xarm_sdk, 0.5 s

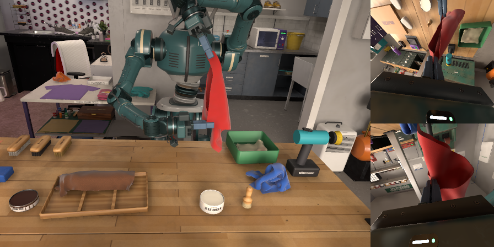R 536 76 220, -4 100 6, -100 -4 -1, 2. L 503 57 457, 37 45 -81, -91 37 -20, 2. Base. Camera 1352 -60 604, -90 5 -43, 3 100 6
right.set_servo_cartesian([535.7, 76.3, 219.7, -5.7, 86.6, 86.3])
right.set_gripper_position(15)
left.set_servo_cartesian([502.6, 56.6, 457.4, -166.1, 33.1, -104.6])
left.set_gripper_position(15)
base.move(0.0, 0.0, 0.0)

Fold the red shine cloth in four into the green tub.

right.set_servo_cartesian([532.5, 61.0, 227.0, -171.4, 88.2, -79.3])
right.set_gripper_position(14)
left.set_servo_cartesian([501.5, 62.8, 458.9, -165.9, 28.6, -105.9])
left.set_gripper_position(0)
base.move(0.0, -0.3, 0.0)
